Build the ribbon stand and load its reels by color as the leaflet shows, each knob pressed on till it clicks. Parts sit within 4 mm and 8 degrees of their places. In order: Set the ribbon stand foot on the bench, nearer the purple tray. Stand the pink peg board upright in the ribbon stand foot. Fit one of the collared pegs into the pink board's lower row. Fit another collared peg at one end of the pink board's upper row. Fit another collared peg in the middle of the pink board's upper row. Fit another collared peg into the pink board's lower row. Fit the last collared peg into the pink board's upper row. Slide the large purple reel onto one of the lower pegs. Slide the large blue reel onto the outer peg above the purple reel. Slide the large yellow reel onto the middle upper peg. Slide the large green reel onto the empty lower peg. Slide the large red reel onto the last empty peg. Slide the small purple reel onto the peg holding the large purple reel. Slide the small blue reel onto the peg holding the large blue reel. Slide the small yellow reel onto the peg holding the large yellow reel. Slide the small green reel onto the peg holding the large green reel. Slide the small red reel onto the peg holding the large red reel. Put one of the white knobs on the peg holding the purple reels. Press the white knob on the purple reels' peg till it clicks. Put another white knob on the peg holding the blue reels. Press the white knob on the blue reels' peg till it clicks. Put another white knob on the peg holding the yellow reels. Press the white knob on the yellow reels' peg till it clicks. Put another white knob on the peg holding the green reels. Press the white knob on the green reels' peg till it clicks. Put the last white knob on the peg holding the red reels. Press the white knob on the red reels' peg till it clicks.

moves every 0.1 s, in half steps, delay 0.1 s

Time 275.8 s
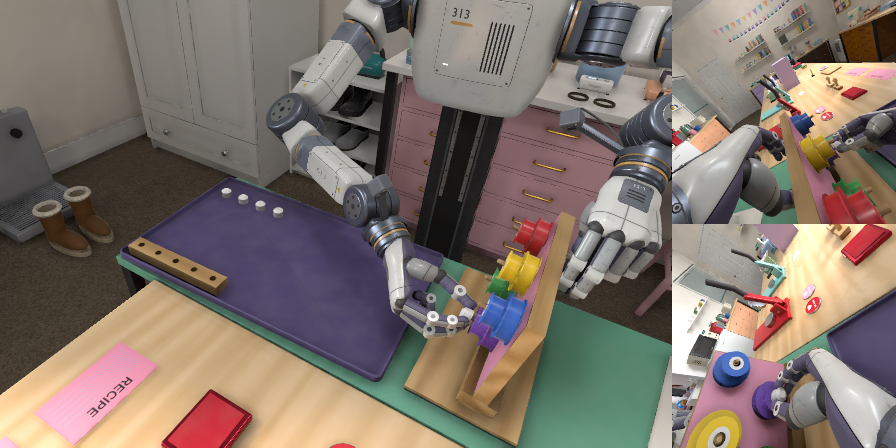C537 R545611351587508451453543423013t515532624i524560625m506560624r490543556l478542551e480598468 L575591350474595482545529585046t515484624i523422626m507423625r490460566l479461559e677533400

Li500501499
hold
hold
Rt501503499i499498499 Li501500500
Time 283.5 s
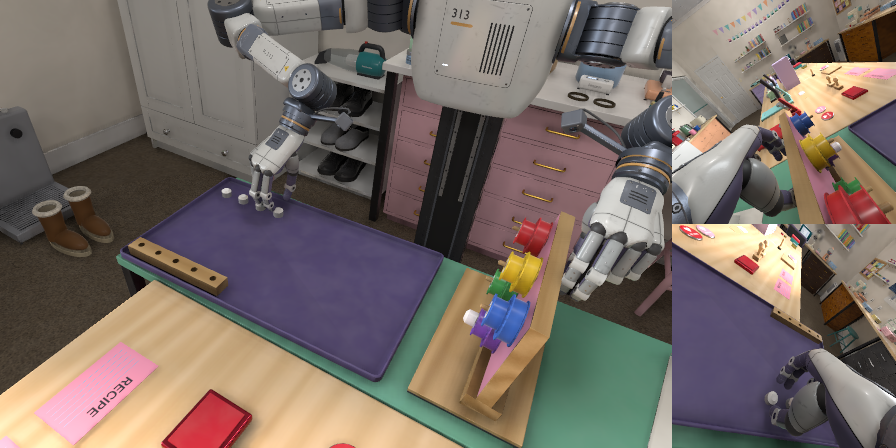C537 R474622430500600500432500427031t515524624i524570625m506569625r490540566l479539560e442559515 L575591350474595482545529585046t515484624i524423625m507423625r490460566l479461559e678534400

R500524500t500505499i500498500m500497499r500500499l500500499 Li501500501
R500520500t500498500i500501500m500501500r500500501l500500501
R500512500t500499501i500499500
hold
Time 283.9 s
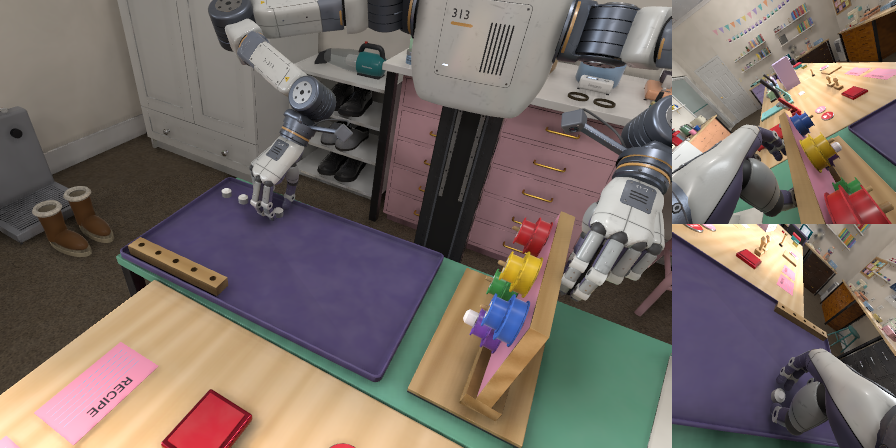C537 R474627430500600500431500427026t515527624i523569625m506567625r490540565l479539559e442560514 L575591350474595482545529585046t515484624i524422626m507423625r490460566l479461559e678534400

hold
Rt500505500i500495500m500496500
Rt500505500i500494500 Li499501499
Rt500506500i500494500
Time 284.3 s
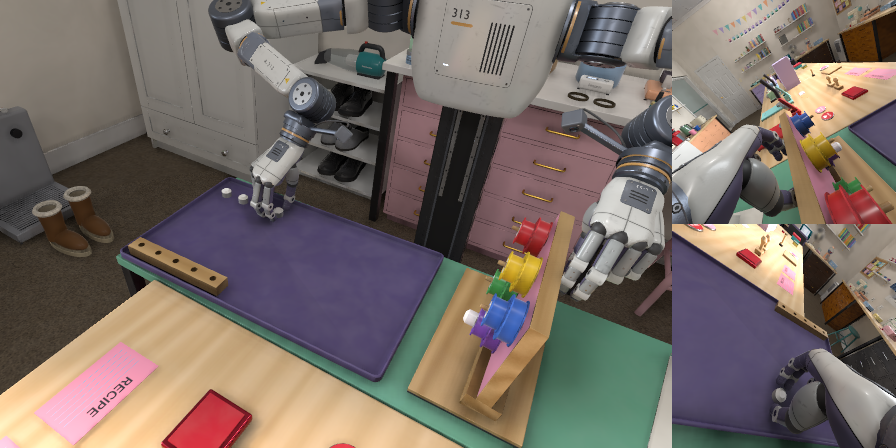C537 R474627430500600500431500427025t515527625i524567626m506567625r490540566l479539560e442560514 L575591350474595482545529585046t515484624i524422626m507423625r490460566l479461559e678534400

Rt500505500i500495500m500496501
Rm500496501
Rt500502499m500501500
Rt501508498i500496499m500498499r500500499l500500499
